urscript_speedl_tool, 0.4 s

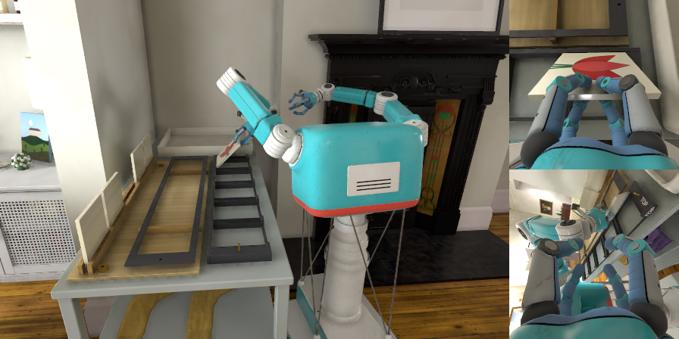R 191 290 1608, -87 28 -41, 42 85 -31, 42, tips 0 -27 123, 27 0 123, 0 28 123, -28 0 123. L -80 436 1481, -70 71 -6, -56 -49 67, 11, tips 0 13 121, 13 0 122, 0 -12 122, -11 0 122. Base. Camera 562, 0 36 93, 100 0 0

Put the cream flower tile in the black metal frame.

speedl(in_tool([0.000, 0.000, 0.000, 0.00, 0.00, 0.00]), a=5) # right
rq_move(170) # right
set_thumb([0.000, 0.000, 0.000]) # right
set_index([0.000, 0.000, 0.000]) # right
set_middle([0.000, 0.000, 0.000]) # right
set_ring([0.000, 0.000, 0.000]) # right
speedl(in_tool([-0.011, -0.010, 0.012, 0.00, 0.00, 0.00]), a=5) # left
rq_move(219) # left
set_thumb([0.000, 0.068, 0.044]) # left
set_index([0.099, 0.005, 0.081]) # left
set_middle([0.000, -0.094, 0.076]) # left
set_ring([-0.095, 0.005, 0.074]) # left
set_base([0.000, 0.000, 0.000])
